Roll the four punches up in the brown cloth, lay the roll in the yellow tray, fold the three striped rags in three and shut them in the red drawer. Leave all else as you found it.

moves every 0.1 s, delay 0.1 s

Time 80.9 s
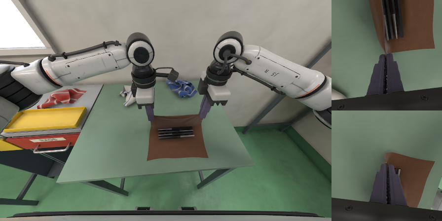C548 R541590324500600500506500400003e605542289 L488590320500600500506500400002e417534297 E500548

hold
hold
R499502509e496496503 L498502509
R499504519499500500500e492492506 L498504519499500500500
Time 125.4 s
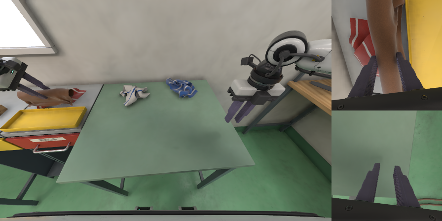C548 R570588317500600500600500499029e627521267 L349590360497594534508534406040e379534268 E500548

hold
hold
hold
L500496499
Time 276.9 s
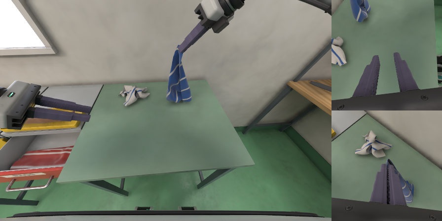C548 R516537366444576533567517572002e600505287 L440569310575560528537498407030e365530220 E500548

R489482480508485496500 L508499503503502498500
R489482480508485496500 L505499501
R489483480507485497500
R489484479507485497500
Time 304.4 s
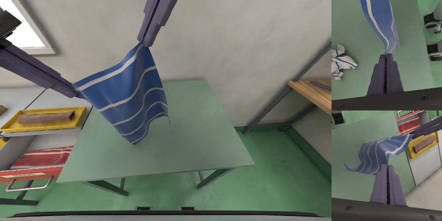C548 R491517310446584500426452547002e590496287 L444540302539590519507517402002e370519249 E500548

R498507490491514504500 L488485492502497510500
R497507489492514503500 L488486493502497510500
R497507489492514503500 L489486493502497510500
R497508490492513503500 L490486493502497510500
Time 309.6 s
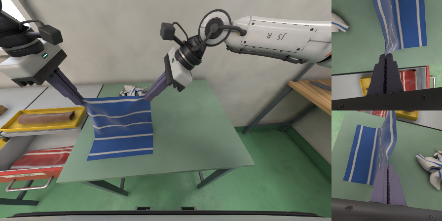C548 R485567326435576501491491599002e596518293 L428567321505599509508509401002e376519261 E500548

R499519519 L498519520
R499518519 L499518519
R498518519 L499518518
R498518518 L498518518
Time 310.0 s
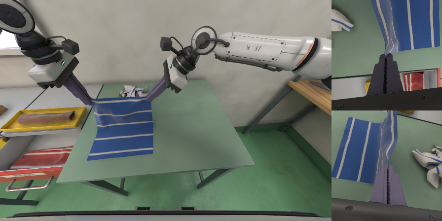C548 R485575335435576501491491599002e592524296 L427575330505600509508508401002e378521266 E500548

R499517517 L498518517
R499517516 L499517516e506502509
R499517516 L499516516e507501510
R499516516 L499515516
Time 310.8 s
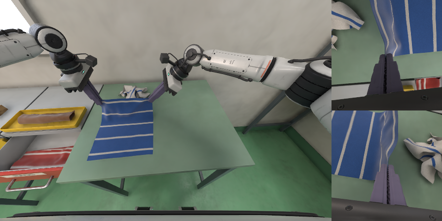C548 R483588347435576501491491599002e586532299 L426588342505599509508509401002e383524272 E500548

hold
R500500501
hold
R499504499501500500500 L499503499502500500500
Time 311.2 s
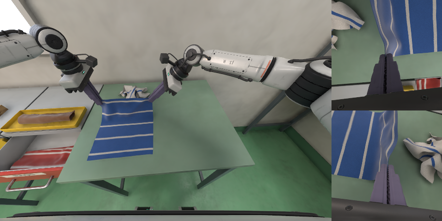C548 R483588347435576501491491599002e585532299 L426588342505599509508509401002e382524272 E500548

R498510497504500500500 L497510497505500500500
R497514494506500501500 L495514495507500501500
R497513493507500501500 L496514494507500501500
R499512492507500500500e509498497 L497512493508500500500
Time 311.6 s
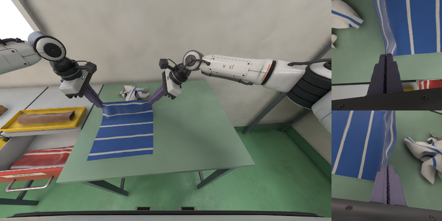C548 R482592345435576507491484598002e588533298 L425592340504598517508517402002e378527267 E500548

R500510491507500501500e509495497 L498510491509500500500
R500510488508500501500e511495496 L499509490509500501500
R500510487508500500500e510495496 L500509489509500501500
R500510487508500500500e507494497 L500509488509500501500
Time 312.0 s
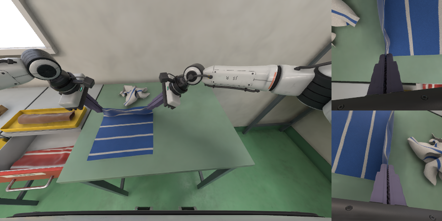C548 R482597341434574516492472596002e592531296 L424597337503595530508530405002e373529258 E500548

R500510487508500500500e506490497 L500510486509500500500
R501510485508500500500e503490498 L501510486509500500500
R501511484507500499500e505499498 L501511485509500501500
R501511484507500499500e506508498 L501512484508500501500
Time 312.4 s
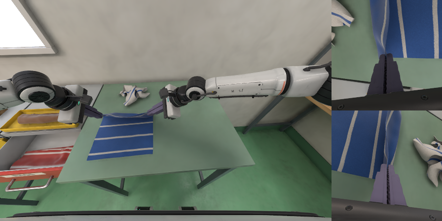C548 R483601334434571525492461592002e594528295 L424601330502590544508543410002e369532248 E500548

R501512484506501500500e507516498 L501513483508500500500
R501512485506501500500e507521497 L501514483508500500500e497502487
R501511486506501500500e506523496 L501513483507500501500e497503482
R501509490504501500500 L501510487505500501500e497507485
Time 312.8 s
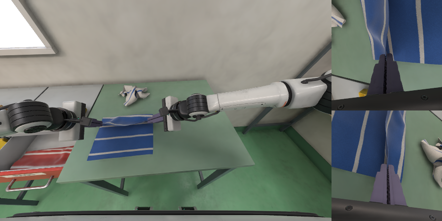C548 R483606327435569532492452588002e597537294 L425607323501584555508554416002e367534240 E500548

R501504496502500500500 L500505494503500500500e499504493
R500501499 L500501499
hold
hold
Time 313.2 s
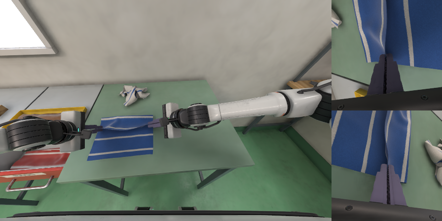C548 R483608325435568534492450586002e598539294 L425609320500582558507557419002e366535238 E500548

hold
R500498498500500500512 L500498498500500500512
R501496495500500500526 L500496496500500500526
R501495494 L500494494
R500494493500500499514 L500493493499500500528
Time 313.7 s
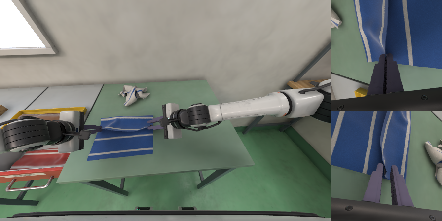C548 R483607324435568534492450586028e599539293 L425608319500582558507557418020e366535236 E500548

R501489491495502497500 L500490490494500500500
R501484487491504494500 L501486487490500499503
R501486486491503492500 L502487486489500499500
R501491486493501491505 L502492486489501499500
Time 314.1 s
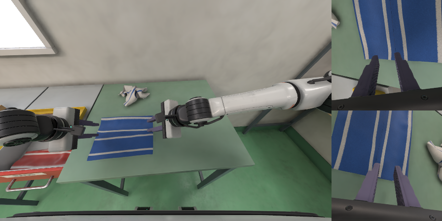C548 R484601319442576529492459591030e595530295 L425602313501588547508547412033e366534236 E500548

R500496486495498490500 L502496487490503500500
R500499487497496490500 L501499487490505502505
R500501488498494489500 L501501487491507503500
R499502488498491488505 L501502488492509504500
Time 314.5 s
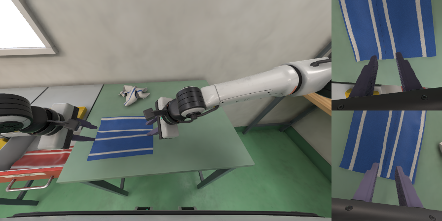C548 R484600313453586522482466592035e588522297 L426601307502594534500534406038e366533238 E500548

R498502489498489488500e477484504 L501502488492512505500
R499502490498488488500 L502501488492514505504
R499503489498487488500 L502502488492515505500
R499503488498486488503 L502502489493516505500
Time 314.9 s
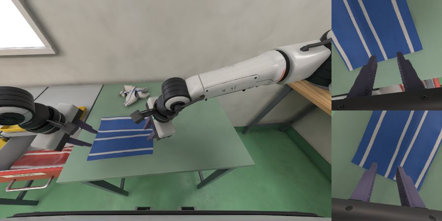C548 R483601308467594512460474588040e578517299 L427602302501598522478521405042e367532242 E500548

R499503489499486488500 L501503489493515504500
R500504489499487488500 L501503488493515503500
R500505489499488489500 L501503488493514502500
R500506489498489490500 L501504488494512502500
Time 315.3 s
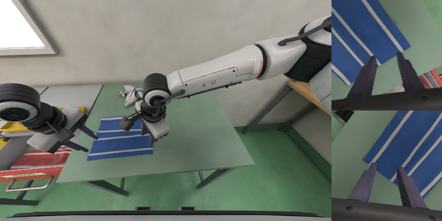C548 R483603303483598505439485578043e567515300 L427603297500599511456510411042e368532244 E500548

R501508489498489490500 L501507488494512501500
R501509489499490491500e487502501 L501510488494512500500e501498502
R501510489499490492500e481503500 L501511489495511500500
R501510490499491492500e480502499 L501510490495509500500
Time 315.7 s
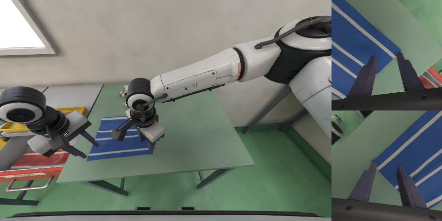C548 R484607298496600501426496567043e558517300 L428607292500600503441502420042e368532245 E500548

R500507494499495495500e488501499 L501507493497506500500
L500502498499502500500
hold
hold
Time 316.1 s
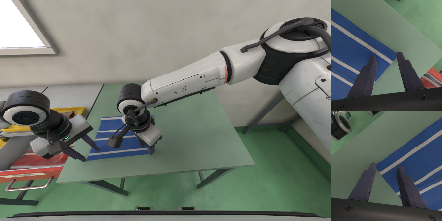C548 R484609296500600500423500563043e555517300 L428609290500600500437500423042e368532246 E500548

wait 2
R500506501 L500506501
R500511501 L501512501
R500511500 L501511501
R500507500 L500507500
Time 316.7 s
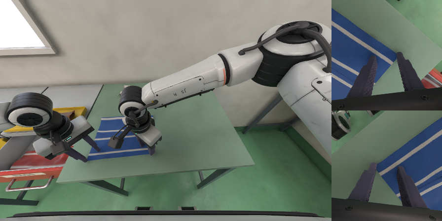C548 R484612296500600500423500564043e554519300 L428612291500600500437500423042e368533247 E500548

R500504500 L500504499
hold
hold
R500501500500499500493 L500502500500500500494
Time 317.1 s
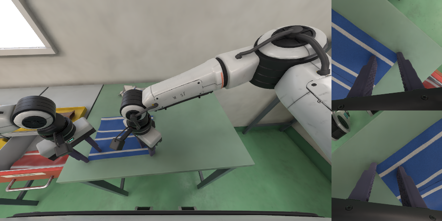C548 R484613296500600500423500564043e554519300 L428613291500600500437500423042e368533247 E500548

hold
R500501500500500500493
hold
R500501500500500500494 L500502500500500500493
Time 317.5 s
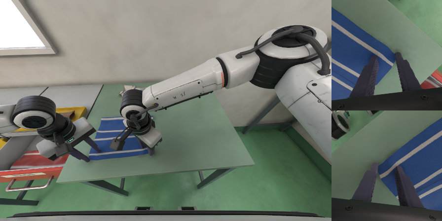C548 R484613296500600500422500563036e554519300 L428613291500600500437500423036e368533247 E500548

R499501501
R498501502500500500490 L501502502500500500494
R497501502 L502502503
R497501502500500500490 L502502503500500499494
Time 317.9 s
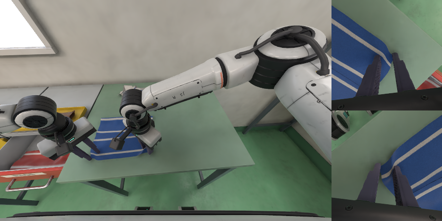C548 R483613297500600500422500563026e553519300 L429613291500600500437500422024e369533248 E500548

R497501502500500500490 L502502503
R497501502 L502502502500500500500
R498501501500500500503 L502502502
hold
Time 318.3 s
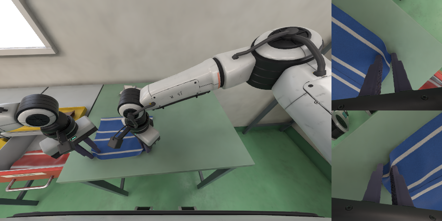C548 R482613298500600500423500563016e553520300 L430613292500600500437500423018e369533249 E500548

hold
hold
hold
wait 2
R499501501500500500492 L501502501500500500493
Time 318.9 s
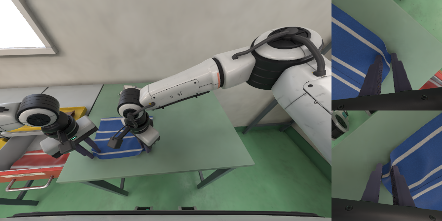C548 R482613298500600501423500563019e553520300 L430613292500600500437500423018e369533249 E500548

R498501502500500500490 L502502503500500500491
R497501502 L502502503
R497501503 L502502503500500500495
R497501503 L502502503500500500495
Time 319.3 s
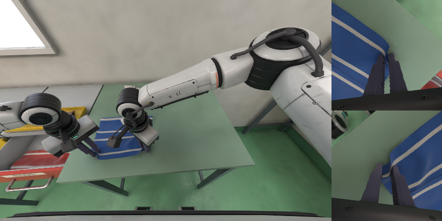C548 R481613299500600501423500563009e552520300 L430613293500600500437500423002e370533251 E500548

R498501502500500500495 L502502503
R498501502 L502502503
R497501502 L502502502
R498501502
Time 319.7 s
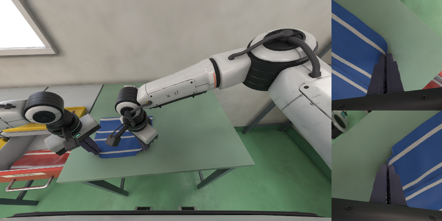C548 R480613299500600500423500563003e551520300 L431613294500600500437500423002e370533252 E500548

hold
R500501501500500500490
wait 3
R500496501502505503500 L500497502502495497500
R500492502504510506500 L500492503505490494500
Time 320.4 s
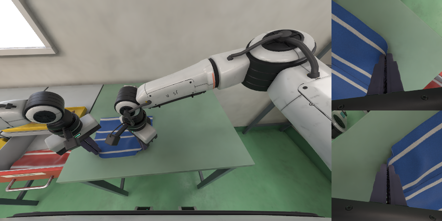C548 R480613300499600501423499564003e552520300 L431612294500600501437501422002e370533251 E500548

R500489503504512508500 L500489504506489493500
R500488504503512508500 L500488504505489492500
R500489506501512508500 L500489506503488491500
R499490507500512509500 L499490507501487491500
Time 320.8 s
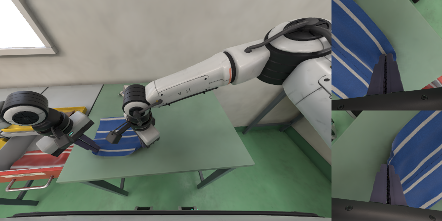C548 R480608301488599507437487576003e560516300 L431608296511599509453513413002e367533241 E500548

R499490508498513511500 L499490508500487489500
R499490508497513512500 L499490509499488488500
R499491509496513512500 L499491510498488488500
R499492511495512511500 L499492511497488488500
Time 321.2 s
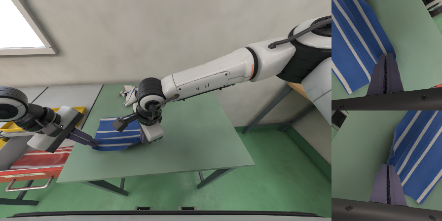C548 R479603305473596508456481588003e571517300 L431603300525596512473519406002e366533234 E500548

R500494512493512509500 L499494512495488489500
R499495512492513508500 L499495513494488491500
R498495513490512508500 L499496514491489491500
R499496513489510507500 L499496514490490491500
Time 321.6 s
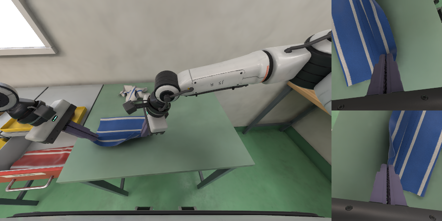C548 R479600310461592504476486596003e578522300 L430600305538592510494513401002e366533236 E500548

R500498509493506505500 L500498509494494495500
L500500502498498499500
R500500499500501500500 L499500499500499500500
hold
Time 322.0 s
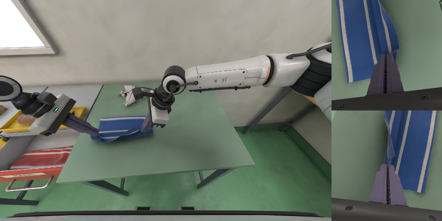C548 R479599313456590499484493598003e581524300 L430600309544590506502506400002e366533238 E500548

L500500500
hold
R500500501499500500500 L500500501499500500500
R499499506494504502500 L497499506495496497500
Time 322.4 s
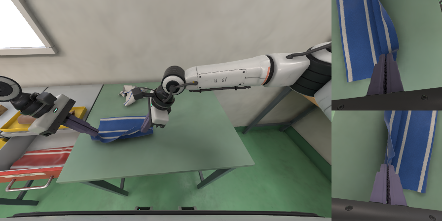C548 R479599313456590499484494599003e581524300 L430599309544590506503505400002e366533238 E500548

R499499512489509503500 L495498512490491495500
R500500515487511501500e500507500 L495500515487490497500e506496525
R500503515486510499500 L495503515485490500500
R499506515486509496500 L494505515485491502500
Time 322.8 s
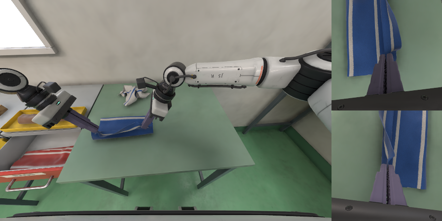C548 R478600319454588488499513599003e579529300 L428599315548588496517486402002e369532248 E500548

R499508514486510494500 L494507513486491503500
R499508513488510494500 L496508513487491505500
R499508512490509493500 L498509512488491506500
R500510511490509492500 L499511512489491506500
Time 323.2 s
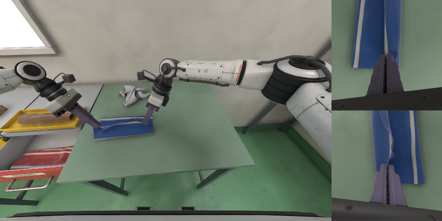C548 R478603325460589477515531594003e569532302 L426603320544588483531468410002e374532261 E500548

R499511510490509492500 L498512511490491506500
R499512510491508492500 L499513510490492507500
R500512509493507492500 L499513509491493507500
R500508505496504495500 L499508505495496504500
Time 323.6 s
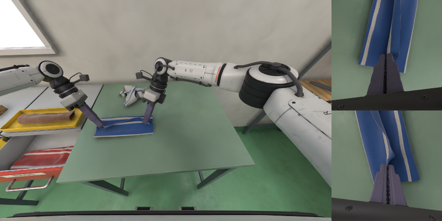C548 R478608329467589469530541586003e556536302 L426609325538589475545458421002e381533271 E500548

hold
R500500500 L500500500
hold
hold
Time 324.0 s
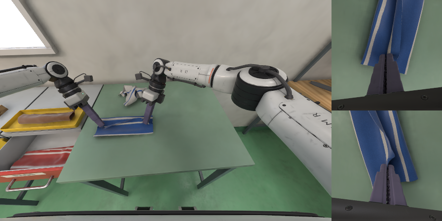C548 R478609329468589468532542585003e555536302 L426609325537589474546458422002e381533272 E500548

hold
hold
R500498503 L499498504
R499497507 L499496508
R499498508 L500496509
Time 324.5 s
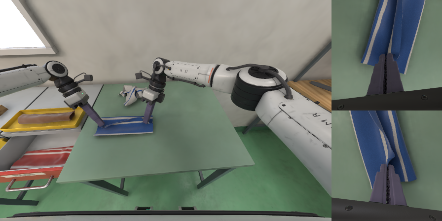C548 R477608331468589468532542585003e553536301 L425608327537589474546458422002e382533273 E500548

R500500506500500500511 L500498508500500500512
R501499506 L498498506e504497506
R502499506500500500523 L497498505500500500524e504497504
R502499506 L497498506e504499505
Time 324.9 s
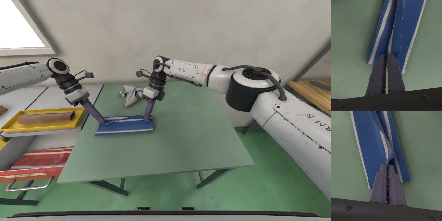C548 R478608334468589468532542585008e551537301 L425608330537589474546458422026e384533275 E500548

R501498505 L497498505e503499503
R501493504 L497494503
R500489501 L498491501
R500486500 L499486500
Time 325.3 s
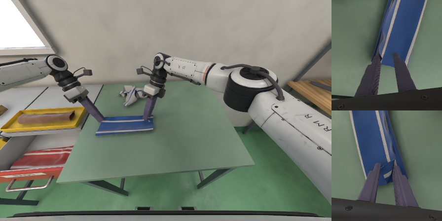C548 R478605335468589468532542585026e550536301 L424605331537589474546458422026e385531276 E500548

R500485500 L499484500
R500490500 L500490500
hold
R500500500 L500500500
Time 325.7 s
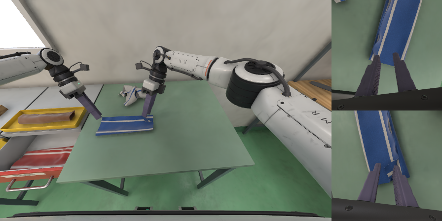C548 R478601335468589468532542585026e550534301 L424600331537589474546458422026e385530276 E500548

hold
R499500499501500500495 L500499499500499500500
R496501492505501500500 L499497491501495499500
R494501485510502499489 L498494482502491498503
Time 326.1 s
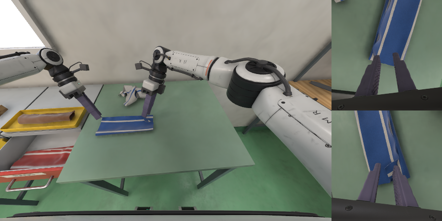C548 R477601333468590471532539586021e553532301 L423600329539589476548458423026e382530273 E500548

R492499481513503499500 L497492478503488498500
R492500481514503499495 L496493477502487497500
R494502485514502497500 L495495478501486496500
R496502489513501496491 L494496481501486495500
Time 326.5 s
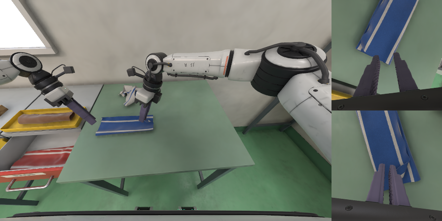C548 R474602326470595492537519591009e562523301 L422597320546588487561459433029e372530256 E500548

R498506494512501494500 L492498483500487494500
R500511499512501491500 L490499484499487493504
R501517503510501492500e481488496 L487501486497486493500
R504521506506501495500 L485502487496486492500
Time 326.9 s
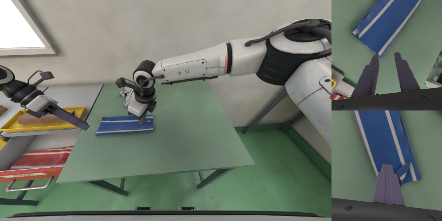C548 R474606325480598510539498592000e556516300 L417597313555583497570452447033e367532241 E500548

R505515508502501497500 L483502488495487490500
R505506508 L482502488495488489500
R505499507 L481503489494488489500
R506497507 L481503490493488489503
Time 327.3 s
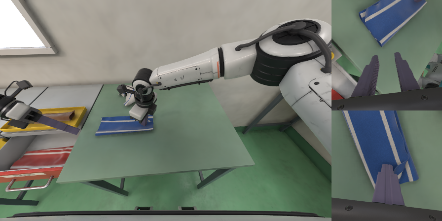C548 R476610329483598512540496592000e555518300 L409597308568573503570437466033e365534232 E500548

R506496509 L483504492493490489500
R506495510 L484504494493491490500
R507495511 L483505495492491489500
R508496512 L483506495491492488500
